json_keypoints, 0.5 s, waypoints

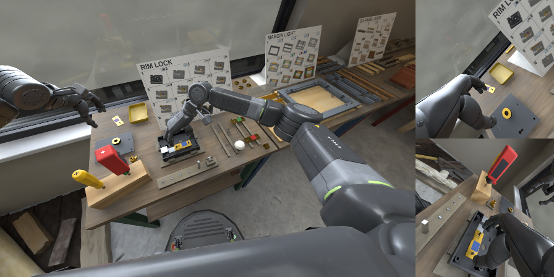R 450 54 68, -2 -2 -100, -24 97 -1, 66, tips 15 6 124, 24 88 126, 6 88 126, -10 40 66, -21 39 60. L 522 350 170, 0 0 -100, -100 -1 0, 64, tips 15 -7 125, 23 -87 126, 6 -86 126, -10 -41 65, -22 -39 60. Base. Head -7 51. Camera 103 -8 555, 57 -8 -82, -13 -99 1
{"right": {"points": [452.1, 56.0, 187.6, 460.2, 11.8, 68.2, 439.5, 95.5, 67.0], "thumb": [15.0, 6.4, 124.3], "index": [23.5, 87.5, 125.6], "middle": [6.4, 87.6, 125.5], "ring": [-9.8, 40.4, 66.1], "little": [-20.9, 38.8, 59.8]}, "left": {"points": [522.0, 349.9, 289.7, 479.4, 350.0, 169.9, 563.7, 350.4, 169.5], "thumb": [15.1, -7.2, 124.6], "index": [23.4, -86.7, 125.6], "middle": [6.5, -86.3, 125.6], "ring": [-9.8, -40.6, 65.4], "little": [-21.5, -38.7, 59.6]}, "base": [0.0, 0.0, 0.000], "head": [-0.131, 0.885]}

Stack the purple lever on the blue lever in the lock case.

{"right": {"points": [462.1, 1.8, 234.6, 459.0, -43.3, 115.3, 459.6, 42.9, 113.9], "thumb": [14.8, 6.5, 124.3], "index": [23.5, 88.1, 125.6], "middle": [6.4, 87.9, 125.6], "ring": [-9.9, 40.5, 66.1], "little": [-20.7, 38.7, 59.8]}, "left": {"points": [522.0, 349.9, 289.7, 479.5, 350.1, 169.8, 563.5, 350.5, 169.5], "thumb": [14.7, -6.7, 124.6], "index": [23.4, -87.1, 125.5], "middle": [6.5, -86.4, 125.6], "ring": [-9.8, -40.7, 65.5], "little": [-21.2, -39.2, 59.2]}, "base": [0.0, 0.1, 0.000], "head": [-0.128, 0.885]}
